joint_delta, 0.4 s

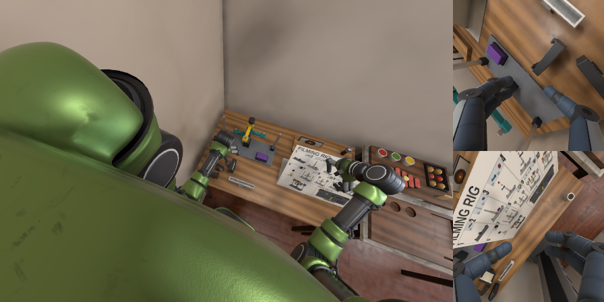R joints 6 5 113 31 -93 126, 524 -219 320, 5 -6 -100, -58 -81 2, 46, tips 0 -32 129, 12 31 131, -12 31 131. L joints 8 -12 101 -11 -93 -48, 429 249 141, 42 -25 -87, -65 59 -48, 50, tips 0 34 146, 12 -33 146, -12 -33 147. Torso joints 825. Base. Camera 83 36 1029, 35 25 -90, 58 -81 0

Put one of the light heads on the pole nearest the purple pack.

R500500500500500500499t500499500i500500500m500499500 L386505490360462461501t500500500i500500500m500500500 B500500500
